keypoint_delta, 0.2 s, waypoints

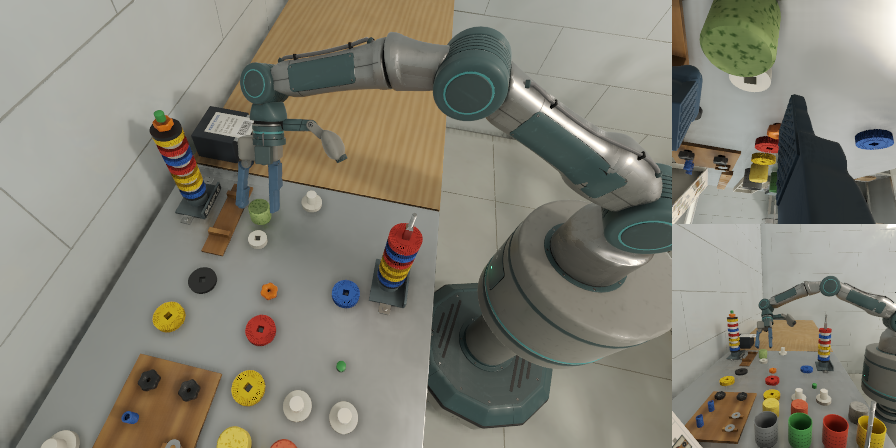R -115 638 468, 1 81 -59, 99 -10 -12, 56. Camera 714, 3 83 55, 100 -4 0

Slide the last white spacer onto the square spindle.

R498504494
